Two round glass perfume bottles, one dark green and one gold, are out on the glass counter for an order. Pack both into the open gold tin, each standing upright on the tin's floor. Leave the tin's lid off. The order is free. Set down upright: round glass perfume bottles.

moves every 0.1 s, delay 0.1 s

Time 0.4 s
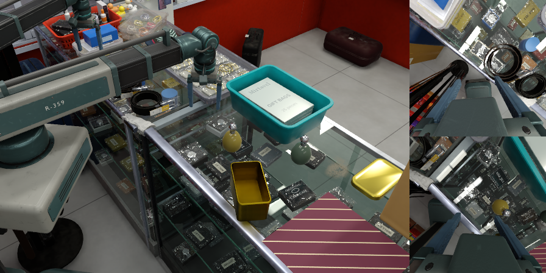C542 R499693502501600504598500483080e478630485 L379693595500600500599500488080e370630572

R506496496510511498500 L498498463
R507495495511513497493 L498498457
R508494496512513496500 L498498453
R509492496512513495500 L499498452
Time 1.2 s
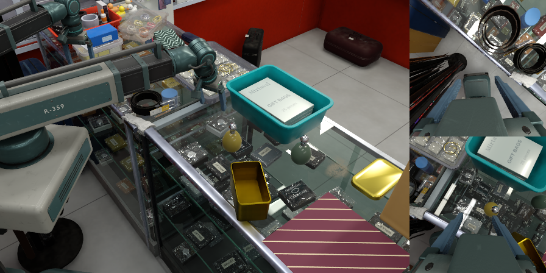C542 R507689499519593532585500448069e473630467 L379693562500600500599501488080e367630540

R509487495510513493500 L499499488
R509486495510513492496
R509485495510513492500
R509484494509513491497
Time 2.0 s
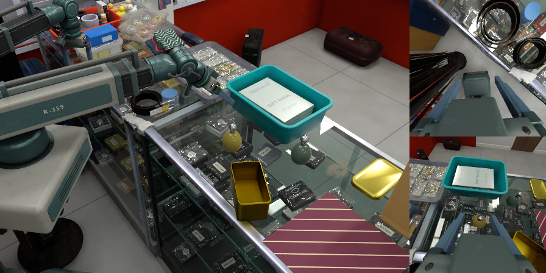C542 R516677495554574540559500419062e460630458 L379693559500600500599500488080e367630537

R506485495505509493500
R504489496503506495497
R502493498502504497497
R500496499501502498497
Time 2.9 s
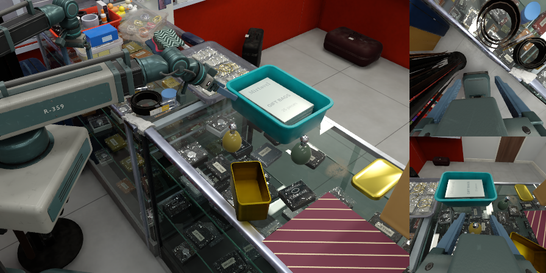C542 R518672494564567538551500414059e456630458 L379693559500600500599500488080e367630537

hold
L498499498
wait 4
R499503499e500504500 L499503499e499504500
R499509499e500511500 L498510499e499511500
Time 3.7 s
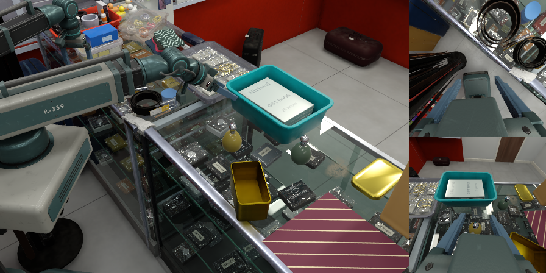C542 R518672494564567538551500414059e456631458 L379693559500600500599500488080e367631537

R499517499e500518500 L499517499e499518500
R499523499e501521501 L499523499e499521500
R499528499e503523502 L499528499e499523500
R499527499e503523502 L499528499e499523500
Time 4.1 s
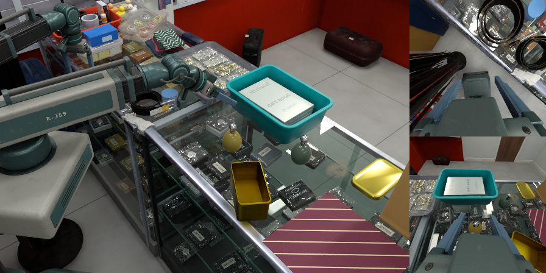C542 R518680494564567538551500414059e457639458 L379701559500600500599500488080e367639537

R499526499e501523501 L499528500e499523500
R498525499e501523501 L499528499e499523500
R499525500e500522501 L499528499e499522500
R499523500e500522501 L499527499e499522500
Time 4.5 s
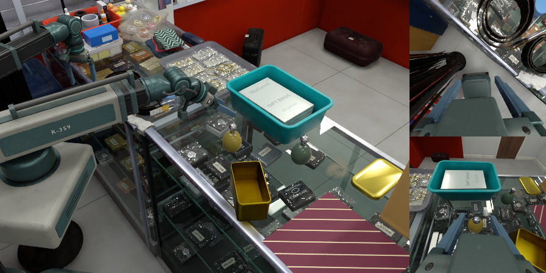C542 R518691494563568537551500414059e457649458 L379711559500600500599500488080e367649537

R499524499e500522500 L499528500e499522500
R498524499e500522500 L499528499e499522500
R499521499e499523499 L499525499e499523500
R499515499e498519499 L499518499e499519500
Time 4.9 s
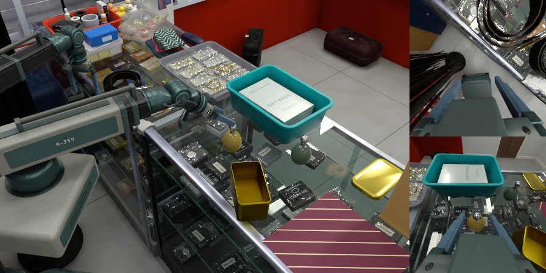C542 R518701494563568537551500414059e456659458 L379721559500600500599500488080e367659537

hold
hold
L499498499
hold
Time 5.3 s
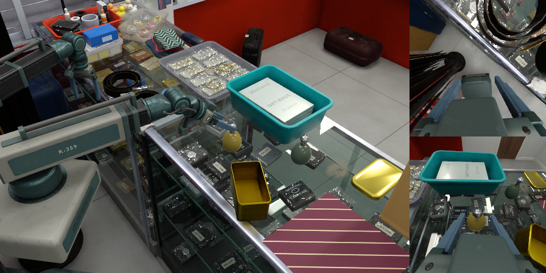C542 R518704494564567538551500414059e456662457 L379725559500600500599500488080e367662537

hold
R502502501499500502500
R505506503498500504497
R508510505496500507500
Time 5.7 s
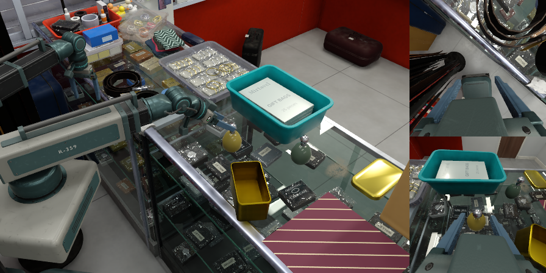C542 R519705494562569537551500414059e458662459 L379725559500600500599500488080e367662537

R510514506495500509500
R511515506494500510493
R511514506494500509489
R508510504495500508500
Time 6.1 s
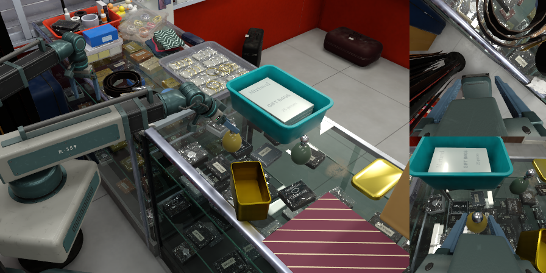C542 R524712497553579531551500414045e469662465 L379725559500600500599500488080e367662537

R505506503497500506500
R501502500
R499500499499500501500
hold
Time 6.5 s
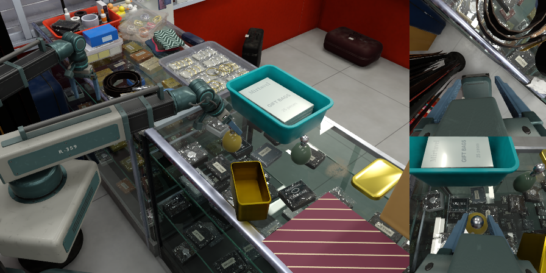C542 R526714498548583529551500414045e474662468 L379725559500600500599500488080e367662537

R499498500500500500460
R499498500500500500460
R499498499500500500460
R499498499500500500461
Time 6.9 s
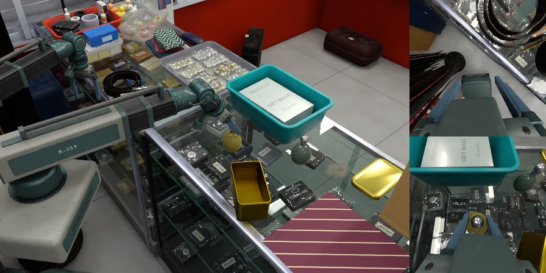C542 R526714498548583528551500414029e474662468 L379725559500600500599500488080e367662537

hold
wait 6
R499497499 L499498499
R499494499e499496500 L499494499e499496500
R499487499e499489500 L499488499e499489500
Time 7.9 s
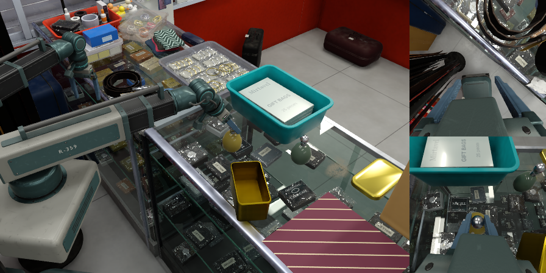C542 R526714498548583528551500414029e474661468 L379724559500600500599500488080e367661537

R498479499e499482500 L499480499e499482500
R498472499e497478499 L499474499e499478500
R498468499e495477498 L499469499e499477500
R499469499e496477498 L499470499e499477500
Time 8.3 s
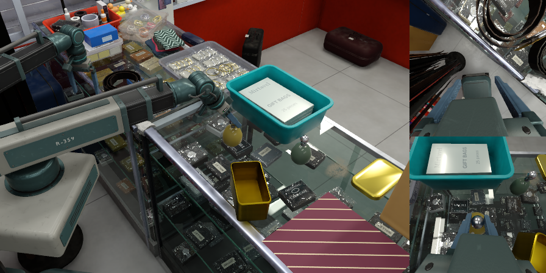C542 R526704498549582529551500414029e473653468 L379715559500600500599500488080e367653537

R499470499e498477499 L499470500e499477500
R499472499e499478500 L498470499e499478500
R498471499e498477499 L498469499e499477500
R498471499e499478499 L499470499e499478500
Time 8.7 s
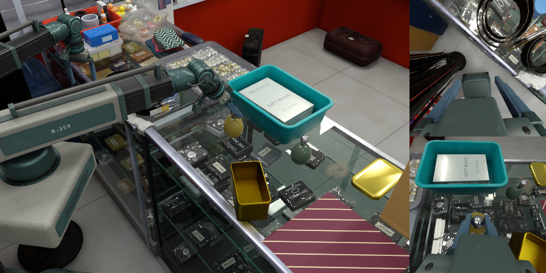C542 R526694498550582529551500414029e473643467 L379705559500600500599500488080e367643537

R498471499e499477499 L499469499e499477500
R499474499e501478501 L499473499e499478500
R499480499e503480502 L499479499e499480500
L499488499
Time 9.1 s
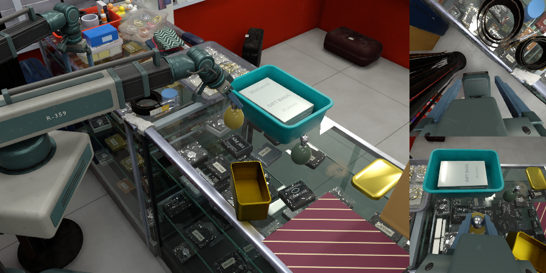C542 R526685498549583529551500414029e473633468 L379696559500600500599500488080e367633537

hold
hold
R500498494500501500500
R501497487500502500500
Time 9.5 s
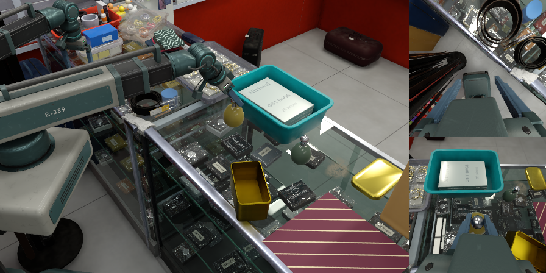C542 R526685497548583528550500413029e474632467 L379695559500600500599500488080e367632537

R502497478500504500500
R503497471500506500500
R506498462500507500500
R507498455500508500500
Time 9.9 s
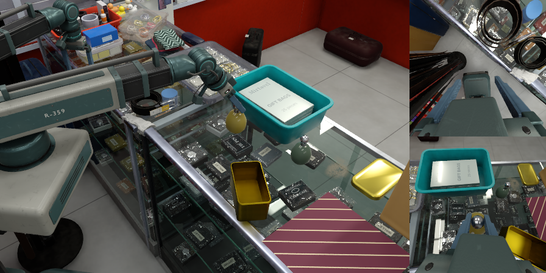C542 R528685486550583525544500410029e474632460 L379695559500600500599500488080e367632537

R508498450500509500500
R508498448500510500500
R508498450500509500500
R507498452499509500500
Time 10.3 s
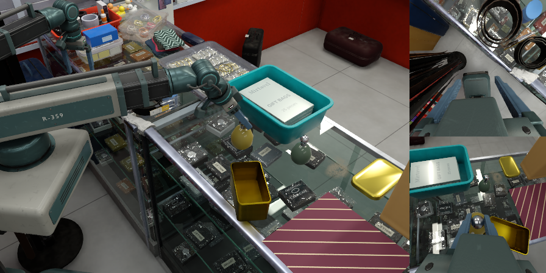C542 R532685465553583518531501405029e475632446 L379695559500600500599500488080e367632537

R506498458499508500500
R505498466500506500500
R503498476500504500500
R501498484500503500500
